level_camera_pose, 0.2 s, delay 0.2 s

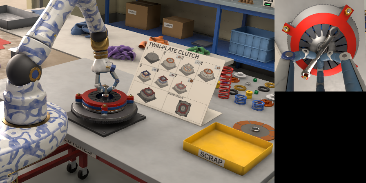R -101 708 1731, 12 98 -14, -99 11 -9, 8, tips 0 -20 132, 7 4 132, -7 4 132. Base. Camera 822, 2 37 93, 100 -6 0
R475677683512598486401511491008t500500500i500500500m500500500 B500500500

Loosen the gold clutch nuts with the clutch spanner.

R474677685512598487401511491000t500503498i496497497m504498497
